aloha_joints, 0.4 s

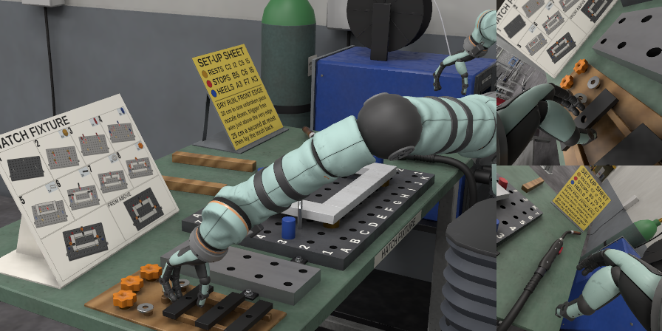R joints 32 130 -36 121 110 -39 42, 411 -439 187, 0 0 -100, 100 -8 0, 64, tips 13 1 104, 18 78 105, 3 77 105. L joints 50 105 -82 87 128 -19 -10, 424 606 4, -1 -1 -100, -99 -12 1, 35, tips 13 -15 105, 18 -63 106, 3 -63 105. Torso joints 251. Base. Camera -351 1454 623, 58 -75 -32, -79 -61 0
[0.870, 1.826, -1.436, 1.515, 2.240, -0.338, -0.183, 0.43, 0.013, -0.015, 0.105, 0.018, -0.063, 0.106, 0.003, -0.063, 0.105, 0.552, 2.262, -0.632, 2.120, 1.922, -0.673, 0.733, 0.79, 0.013, 0.001, 0.104, 0.018, 0.078, 0.105, 0.003, 0.077, 0.105, 0.251, 0.000, 0.000, 0.000]

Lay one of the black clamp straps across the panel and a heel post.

[0.872, 1.825, -1.436, 1.515, 2.237, -0.340, -0.179, 0.26, 0.013, -0.021, 0.105, 0.018, -0.056, 0.106, 0.003, -0.053, 0.105, 0.552, 2.262, -0.632, 2.120, 1.922, -0.674, 0.733, 0.79, 0.013, 0.000, 0.104, 0.018, 0.078, 0.105, 0.003, 0.077, 0.105, 0.251, 0.000, 0.000, 0.000]
